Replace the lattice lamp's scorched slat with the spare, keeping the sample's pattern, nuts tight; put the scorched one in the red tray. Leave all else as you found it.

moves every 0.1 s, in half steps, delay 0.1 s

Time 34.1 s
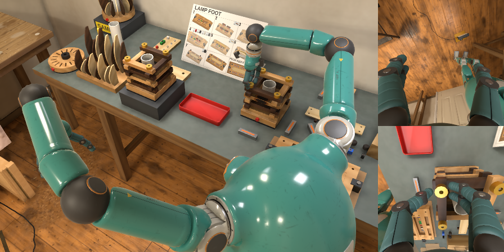C547 R553726525500600500563500578030t500475646i512523646m488523647e618666488 L402685398500600501585500553126t500575645i512426647m488426647e442638335

R498502502500590500500t500510500i500491500m500490500
R500502500500548500500t500512500i500488500m500488500
R502500500500516500500t500503499i500498500m500497499
R502500500500500500500t500508496i500497498m500493497
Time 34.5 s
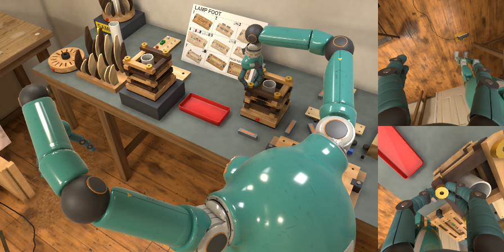C547 R553726526500600500594500534019t500481647i512516647m488518648e617664488 L402685398500600501585500553126t500575645i512426647m488426647e442638335

R500500500500466500500t500515493i500492496m500488495
R500498498500422500500t500511496i500495498m500492497
R502498498500394500500t500512495i500494498m500491497e504504500
R502498498500384502500t500513495m500490496
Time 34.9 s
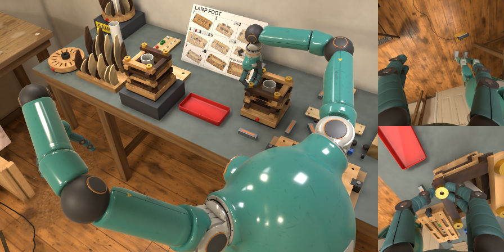C547 R553727525500600500575500567018t500482645i512516646m488517647e618665488 L402685398500600501585500553126t500575645i512426647m488426647e442638335

R502498500498382500500t500514494i500493497
R504498500498382500500t500516493i500492497m500488495e502504500
R504498500500382500500t500518492i500490496m500487495
R504498502500382502500m500486494
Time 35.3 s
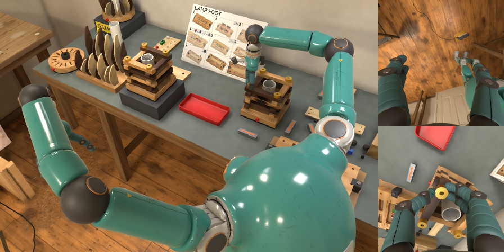C547 R553726525500600500497500600017t500482645i512516646m488517646e618667489 L402685398500600501585500553126t500575645i512426647m488426647e442638335

R504498502500382500500e502504500
R503498504500384500500t500518492
R503498504500382500500
R501498506500382500500
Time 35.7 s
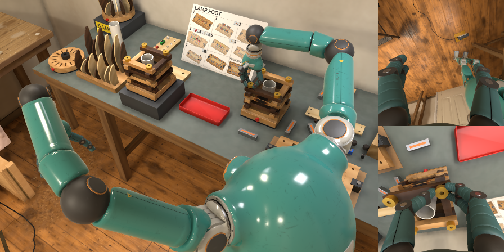C547 R554727525500600500421500562017t500482645i512515645m488517646e619668489 L402685398500600501585500553126t500575645i512426647m488426647e442638335

R501498506500382500500e498502502
R501498506500384500500
R499496506500384502500
R499496506500382502500
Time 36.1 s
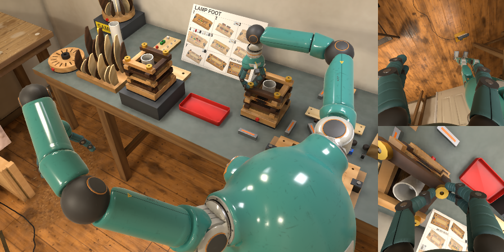C547 R554726525500600500402500479017t500482645i512516645m488517646e619669489 L402685398500600501585500553126t500575645i512426647m488426647e442638335

R497498506500382500500e496502502
R495498505500382500500
R496496503500382500500
R496496503500382502500
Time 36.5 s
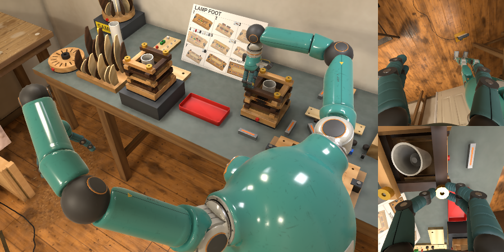C547 R554726526500600500453500412017t500483645i512516646m488518646e619671489 L402685398500600501585500553126t500575645i512426647m488426647e442638335

R496498502500382502500e498502502
R496500502500382500500
R496498500500382500500
R496500500500382500500
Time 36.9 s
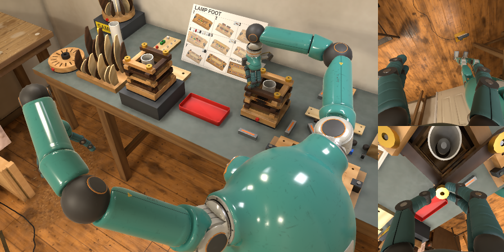C547 R554726526500600500538500408017t500483645i512516646m488518646e619672490 L402685398500600501585500553126t500575645i512426647m488426647e442638335

R498498500500412500500e500500500
R498496500500460500500
R498494498t500514494i500492497m500487495
Rt500511496i500494498m500489496
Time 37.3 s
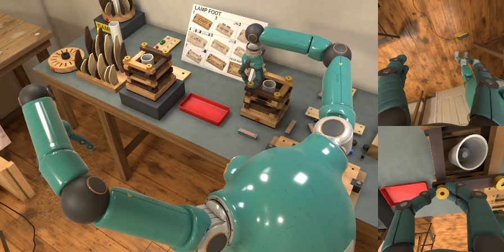C547 R553726526500600500579500438017t500483645i512516646m488518646e618673490 L402685398500600501585500553126t500575645i512426647m488426647e442638335

R500498500t500512495i500493498m500488496
Rt500514494i500491497m500486495
Rt500511495i500494498m500489496
R500490500
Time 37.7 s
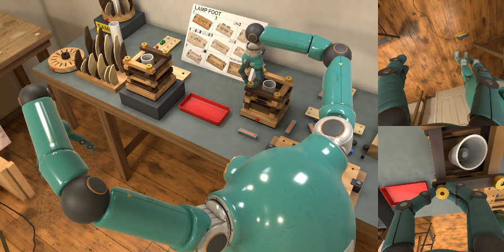C547 R553725526500600501578500438017t500483645i512516646m488518646e618673490 L402685398500600501585500553126t500575645i512426647m488426647e442638335

R500476500t500511496
R498464498
R495458491500504500500
R485464470498522500500
